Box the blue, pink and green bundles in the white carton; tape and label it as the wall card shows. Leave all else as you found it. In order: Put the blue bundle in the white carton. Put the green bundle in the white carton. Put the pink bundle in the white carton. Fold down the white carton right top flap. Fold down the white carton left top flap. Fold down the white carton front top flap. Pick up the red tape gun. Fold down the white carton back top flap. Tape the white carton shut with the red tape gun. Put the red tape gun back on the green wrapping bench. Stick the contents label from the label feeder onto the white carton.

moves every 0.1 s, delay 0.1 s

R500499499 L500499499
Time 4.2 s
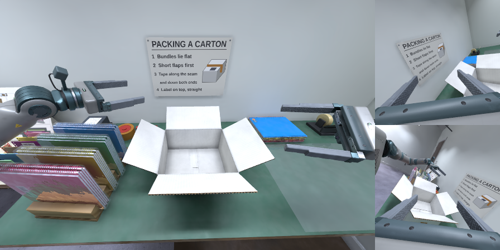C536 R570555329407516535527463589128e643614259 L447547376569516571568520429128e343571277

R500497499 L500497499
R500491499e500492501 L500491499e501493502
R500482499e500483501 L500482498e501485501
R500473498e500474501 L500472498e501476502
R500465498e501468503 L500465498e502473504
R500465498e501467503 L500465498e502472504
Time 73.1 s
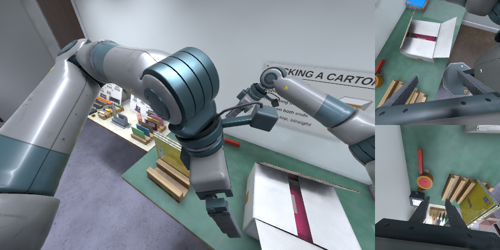C536 R547591389457586525450500413051e626559308 L523574287537593498494500400128e433516342

hold
Re499498501
Re503488498
Re504478498
Re505470496 Le498503501
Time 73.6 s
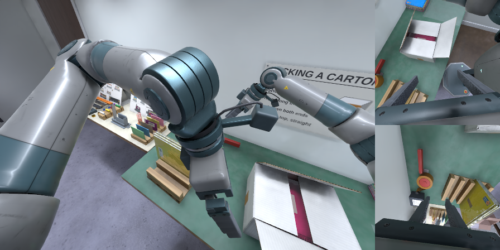C536 R547591389456586525450500413051e627558308 L523574287537593498494500400128e433516342

Re505467495
Re504466495
Re501466497
Re500467497
Re499471497
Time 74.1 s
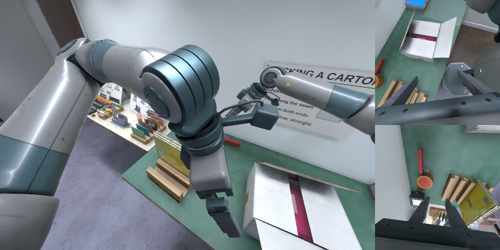C536 R547591389457586525450500413051e629546306 L523574287537593498494500400128e433516342

hold
hold
hold
hold
hold
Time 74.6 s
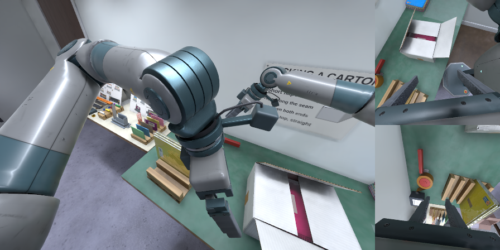C536 R547591389456586525450500413051e629538305 L523574287537593498494500400128e433516342

R507518508
R515537516
R522554524
R525560528
R526562529
R526563528
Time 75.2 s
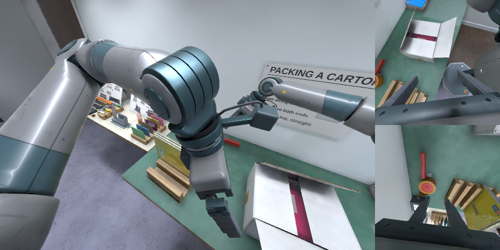C536 R552604395456586525450500413051e628546307 L523574287537593498494500400128e433516342

R526563528
R526563528
R526563529
R525560527
R518544520
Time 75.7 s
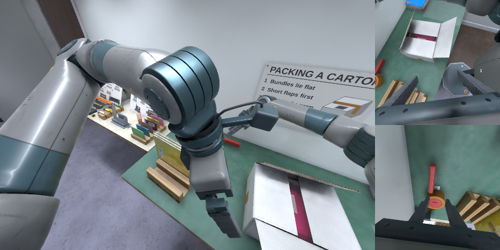C536 R562628406456586524450499413051e623561311 L523574287537593498494500400128e433516342

hold
hold
hold
hold
hold
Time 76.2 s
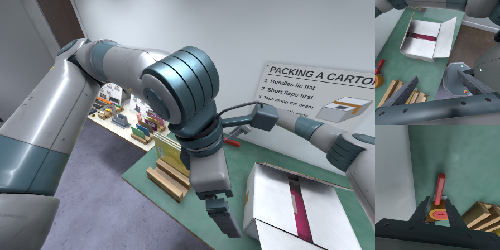C536 R567639411456586525450500413051e619568313 L523574287537593498494500400128e433516342

R495509502
R490518505
R486526507
R484528508
R484529509
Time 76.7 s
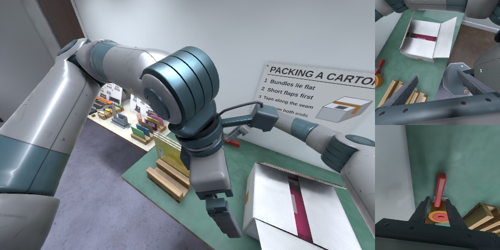C536 R565644413456586525450500413051e616570314 L523574287537593498494500400128e433516342

R484528508
R488521506
hold
hold
R499500499500500499460
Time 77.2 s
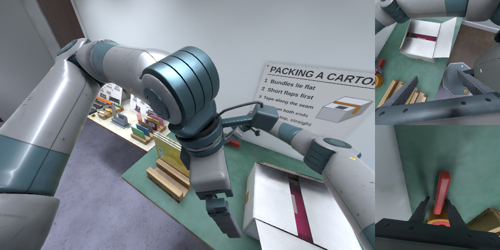C536 R560653416456586525450500413051e608576317 L523574287537593498494500400128e433516341

R499499499500500500460
R499499499500500500470
hold
R499496499
R500485498500500500500
R501471497501499499500
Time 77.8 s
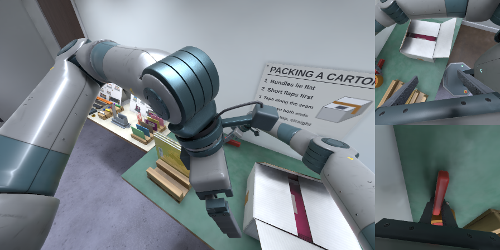C536 R560654416457587525450500413022e607576318 L523574287537593498494500400128e433516342

R506459492503496496500
R512454485505492493500
R518453477507488489500
R521457474508487487500
R516468479507489490500
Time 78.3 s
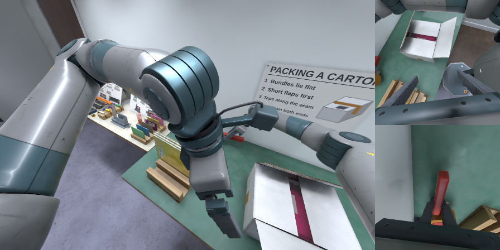C536 R563642413462589526456507411022e615567315 L523574287537593498494500400128e433516341

R510480487504494494500
hold
R500495498
hold
hold
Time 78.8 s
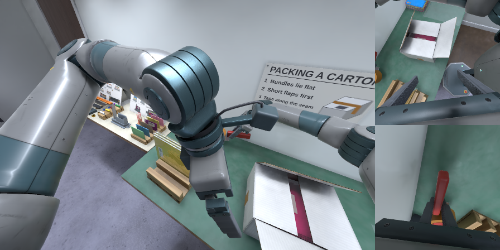C536 R567634408469591528465516408022e622560312 L523574287537593498494500400128e433516342

hold
R499497498501500502500
R503491494502497499500
R511479486505492494500
R519468479508488489500e521473485 Le498503501
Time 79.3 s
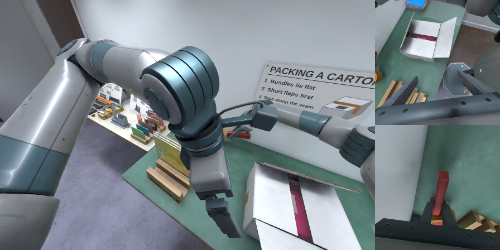C536 R567634407469591528467517407022e622560311 L523574287537593498494500400128e433516341

R524460473509485485500e526466480
R525457470510484484500
R525457470510484483500
R525457470510484483500
R525456471510484483500
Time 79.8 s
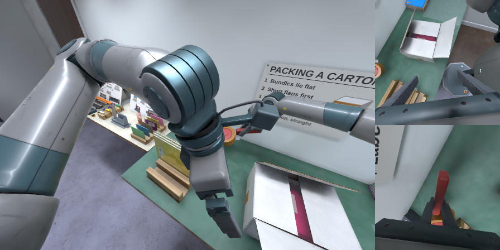C536 R577619398483592535491534406022e632548303 L523573287537593498494500400128e433516342

R526456471510484483500
R525456471510484483500
R525455471510483483500
R524455471510483483500
R525455471510484483500e520479467
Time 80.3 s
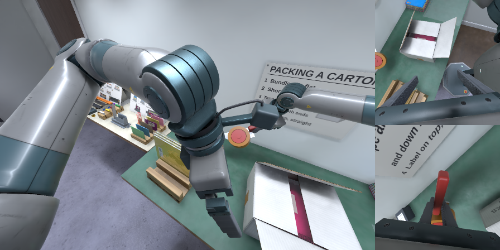C536 R587604388496589545520545413022e642538292 L523573287537593498494500400128e433516342

R524456471510484483500
R524455471510484483500
R524455471510484483500
R524455472510484483500
R524455472510484483500
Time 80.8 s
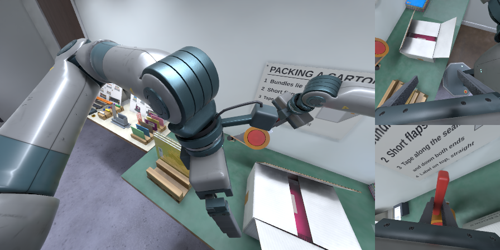C536 R597588377505582557549548427022e651531278 L523574287537593498494500400128e433516342

R523455472510484483500e517493459
R522455472510484482500e517494457
R522454472510484482500
R522454471510483482500
R522454471510483482500
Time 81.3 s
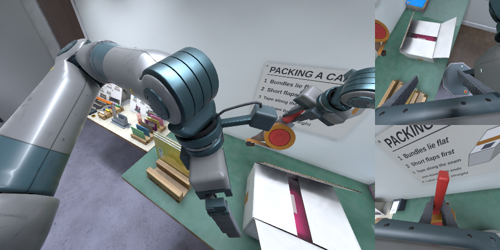C536 R607571367510571569574542447022e658529261 L523574287537593498494500400128e433517342

R522454471510484482500
R522454471511484483500
R521454472511484483500
R521454472511484482500
R521455471510484482500
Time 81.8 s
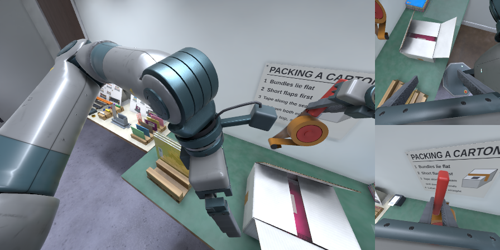C536 R616555357508559581591528470022e664533243 L523574288537593498494500400128e433517342

R517461475509486485500
R511473483506491490500
hold
hold
hold
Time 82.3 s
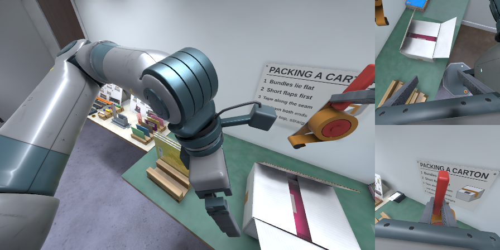C536 R621544350505550586598515486022e666539230 L523574288537593498494500400128e432517343

hold
R499497498500500499500
hold
hold
R498498499
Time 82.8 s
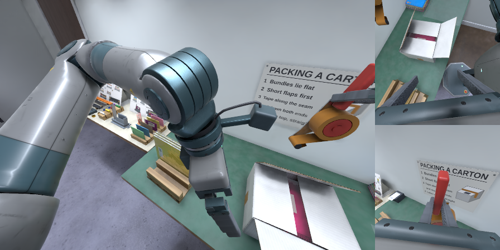C536 R621543350505550586598515486022e667539229 L523574288537593498494500400128e432517342

hold
hold
R497498498
hold
hold
R498497499
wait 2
B497500498
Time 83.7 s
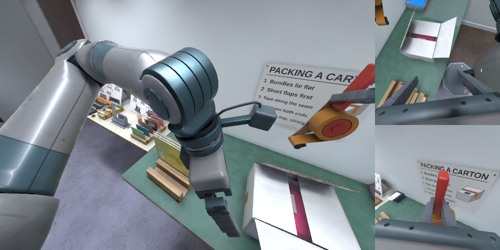C536 R621543350505550586598514486022e667539229 L523574288537593498494500400128e432517342

R498498498501500499500 B488501493
R498497497 B475502486
B462504478
B450505471
B441506465
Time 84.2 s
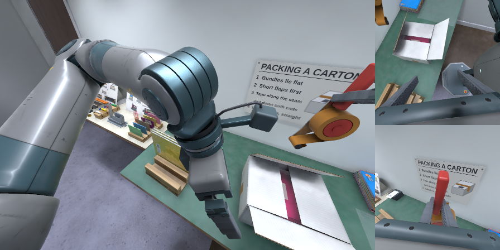C536 R621544349506550587598514486022e667539232 L523574287537593497494499400128e432516342

B436506462
B434507461
B435507461
B438507463
B445506467
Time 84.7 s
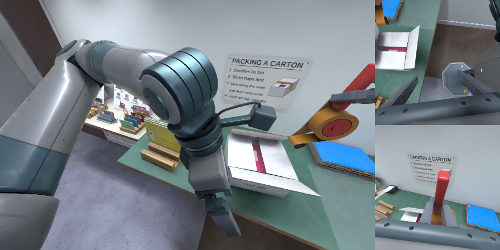C536 R621543350506549587598514486022e667539235 L523574288537593498494500400128e431517345

B454505472
B465504479
B477502487
B490501494
hold
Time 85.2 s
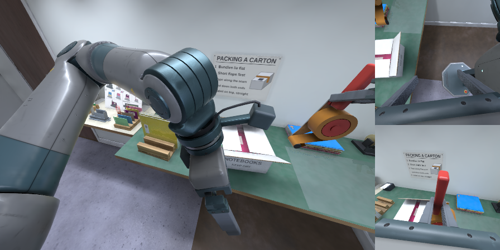C536 R621543351506549587598514486022e667539232 L523574289537593498494500400128e432517344

hold
hold
hold
hold
hold
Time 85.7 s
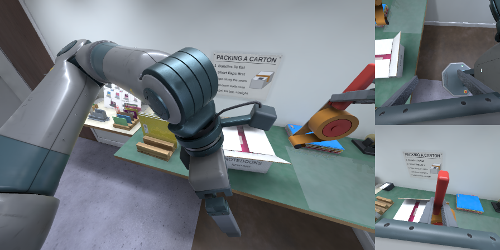C536 R621543350506549587598514486022e666539229 L523574288537593498494500400128e432517342

hold
hold
hold
hold
hold
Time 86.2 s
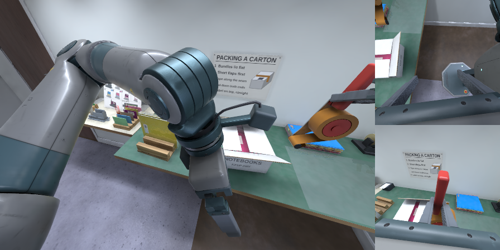C536 R621543350506549587598514486022e667539229 L523574288537593498494500400128e432517342

R503508507 L508505520503501499500
R507520517 L518510541506501499500
R511530525 L527516561509501499500
R512534529 L531518569511501499500
R513535529 L532518571511502498500e504522506
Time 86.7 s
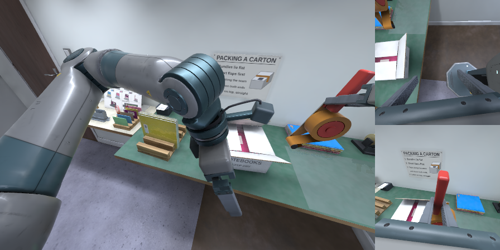C536 R623550356506549587598514486022e667540231 L529577300538593502493505400128e433521344

R513534527 L532518570512502498500e505521506
R513534527 L531518570512502498500
R513534527 L531518571512501498500
R514535528 L531518571512501498500
R514535529 L531520569511501498500
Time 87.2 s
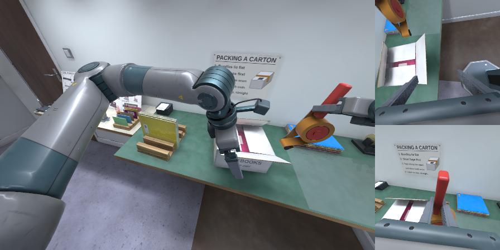C536 R629563367505549587598514486022e667543235 L541584327539591514491519402128e435529346

R514535529e497500521 L527525563510501498500
R513534528e497501522 L522531554509501498500
R513534528 L515540543
R513534528 L510545534
R514534528 L507539531503501498500
